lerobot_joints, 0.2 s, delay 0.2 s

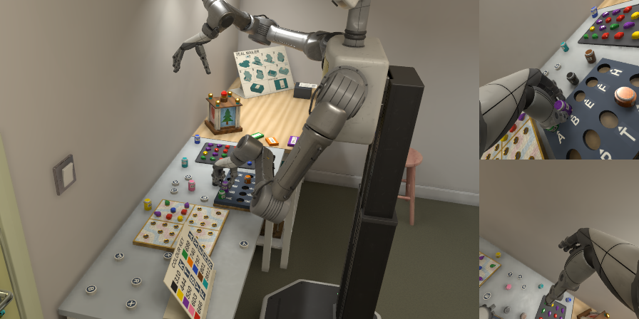R joints 72 56 -41 107 -118 96 -123, 615 -160 496, 0 0 -100, 100 0 0, 104, tips 9 -10 133, 25 112 135, 7 113 135, -11 113 131. L joints 24 12 -73 99 -7 -76 64, 461 -90 60, 0 0 -100, -94 34 0, 22, tips 15 -31 134, 26 -68 135, 7 -69 135, -11 -46 60. Torso joints 877. Base. Camera 159 1407 990, 14 -87 -47, -98 -19 4
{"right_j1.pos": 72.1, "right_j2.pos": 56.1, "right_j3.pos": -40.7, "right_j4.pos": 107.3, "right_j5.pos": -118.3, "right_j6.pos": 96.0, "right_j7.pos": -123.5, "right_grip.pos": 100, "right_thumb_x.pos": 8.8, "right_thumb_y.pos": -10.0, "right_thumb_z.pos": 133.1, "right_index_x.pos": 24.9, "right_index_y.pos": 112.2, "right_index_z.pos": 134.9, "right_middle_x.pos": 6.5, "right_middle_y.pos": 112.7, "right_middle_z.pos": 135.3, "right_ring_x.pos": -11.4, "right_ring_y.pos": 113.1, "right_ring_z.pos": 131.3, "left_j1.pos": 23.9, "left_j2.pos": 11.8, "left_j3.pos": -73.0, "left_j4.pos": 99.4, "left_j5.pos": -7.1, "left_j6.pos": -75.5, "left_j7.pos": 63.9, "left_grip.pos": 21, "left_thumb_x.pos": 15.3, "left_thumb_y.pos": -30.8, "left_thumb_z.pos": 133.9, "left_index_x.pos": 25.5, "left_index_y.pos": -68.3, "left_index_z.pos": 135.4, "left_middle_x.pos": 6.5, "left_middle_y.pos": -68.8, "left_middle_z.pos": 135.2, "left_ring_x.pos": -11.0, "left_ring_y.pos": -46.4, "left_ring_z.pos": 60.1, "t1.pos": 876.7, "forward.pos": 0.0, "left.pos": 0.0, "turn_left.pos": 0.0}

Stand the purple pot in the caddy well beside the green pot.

{"right_j1.pos": 72.1, "right_j2.pos": 56.1, "right_j3.pos": -40.7, "right_j4.pos": 107.3, "right_j5.pos": -118.3, "right_j6.pos": 96.0, "right_j7.pos": -123.5, "right_grip.pos": 100, "right_thumb_x.pos": 8.8, "right_thumb_y.pos": -9.9, "right_thumb_z.pos": 133.1, "right_index_x.pos": 24.9, "right_index_y.pos": 112.2, "right_index_z.pos": 134.9, "right_middle_x.pos": 6.5, "right_middle_y.pos": 112.7, "right_middle_z.pos": 135.4, "right_ring_x.pos": -11.4, "right_ring_y.pos": 113.0, "right_ring_z.pos": 131.4, "left_j1.pos": 23.8, "left_j2.pos": 12.0, "left_j3.pos": -73.9, "left_j4.pos": 97.5, "left_j5.pos": -7.6, "left_j6.pos": -73.4, "left_j7.pos": 65.1, "left_grip.pos": 20, "left_thumb_x.pos": 15.3, "left_thumb_y.pos": -30.6, "left_thumb_z.pos": 133.9, "left_index_x.pos": 26.0, "left_index_y.pos": -68.8, "left_index_z.pos": 135.4, "left_middle_x.pos": 7.2, "left_middle_y.pos": -69.3, "left_middle_z.pos": 135.0, "left_ring_x.pos": -11.0, "left_ring_y.pos": -45.6, "left_ring_z.pos": 60.8, "t1.pos": 876.7, "forward.pos": 0.0, "left.pos": 0.0, "turn_left.pos": 0.0}
